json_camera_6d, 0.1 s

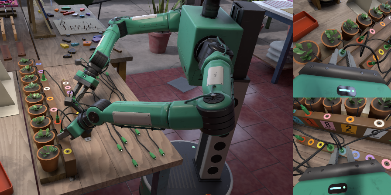R -326 3 1335, -51 85 -10, -76 -40 51, 25. L -302 132 1069, -73 40 55, 34 -48 81, 26. Camera 803, 8 -84 -54
{"right": {"position": [-0.326, 0.003, 1.335], "rotation": [-0.395, -0.336, -0.855, -0.763, -0.399, 0.509], "gripper": 0.025}, "left": {"position": [-0.302, 0.132, 1.069], "rotation": [-0.590, -0.778, -0.216, 0.340, -0.481, 0.808], "gripper": 0.026}}

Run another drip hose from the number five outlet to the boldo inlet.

{"right": {"position": [-0.320, -0.005, 1.338], "rotation": [-0.397, -0.331, -0.856, -0.763, -0.399, 0.509], "gripper": 0.026}, "left": {"position": [-0.296, 0.127, 1.066], "rotation": [-0.592, -0.777, -0.213, 0.341, -0.481, 0.807], "gripper": 0.026}}
